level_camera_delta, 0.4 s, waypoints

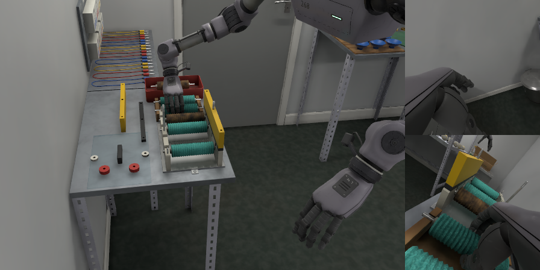R -77 805 1316, 10 99 -12, 16 -14 -98, 39, tips 15 20 124, 23 73 125, 5 74 125, -13 74 122, -33 71 109. L 269 601 529, 0 100 0, 88 0 47, 96, tips 15 12 123, 26 -105 124, 5 -106 125, -16 -106 122, -40 -102 103. Base. Camera 836, 1 58 81, 100 -2 0

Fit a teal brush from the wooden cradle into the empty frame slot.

R497473498501500501485t502526493i499487497m500493498r500496499l500499500 L500500500 B500500500
